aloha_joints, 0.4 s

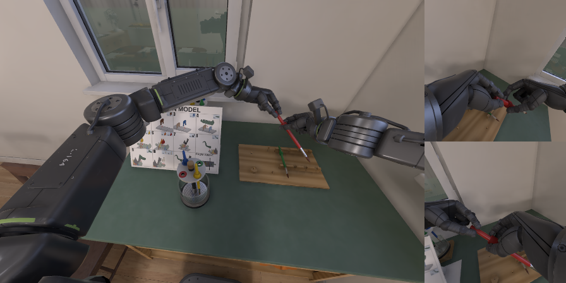R joints 111 64 -108 129 42 -56 138, 541 -165 1104, 44 63 -64, 81 -58 -1, 13, tips 12 26 105, 20 52 105, 5 51 105, -9 35 51, -18 33 47. L joints 93 14 -86 66 132 -46 20, 564 -135 1131, -50 -65 -57, -80 60 2, 1, tips 13 -31 105, 20 -43 106, 5 -45 106, -9 -34 55, -18 -33 50. Torso joints 722. Base. Camera 136 10 1396, 71 10 -69, 14 -99 0
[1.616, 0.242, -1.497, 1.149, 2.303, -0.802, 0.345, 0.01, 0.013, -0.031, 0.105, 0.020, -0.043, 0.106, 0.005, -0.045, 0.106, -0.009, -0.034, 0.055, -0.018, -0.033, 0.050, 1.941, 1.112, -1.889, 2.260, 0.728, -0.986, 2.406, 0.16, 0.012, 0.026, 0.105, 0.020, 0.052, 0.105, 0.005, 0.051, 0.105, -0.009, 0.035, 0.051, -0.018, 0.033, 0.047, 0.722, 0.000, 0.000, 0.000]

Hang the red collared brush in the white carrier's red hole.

[1.616, 0.241, -1.497, 1.149, 2.303, -0.802, 0.345, 0.00, 0.013, -0.034, 0.103, 0.020, -0.041, 0.105, 0.005, -0.043, 0.105, -0.009, -0.034, 0.052, -0.017, -0.034, 0.047, 1.941, 1.117, -1.889, 2.257, 0.735, -0.973, 2.394, 0.23, 0.013, 0.023, 0.105, 0.020, 0.055, 0.105, 0.005, 0.054, 0.105, -0.009, 0.035, 0.051, -0.018, 0.033, 0.046, 0.722, 0.000, 0.000, 0.000]
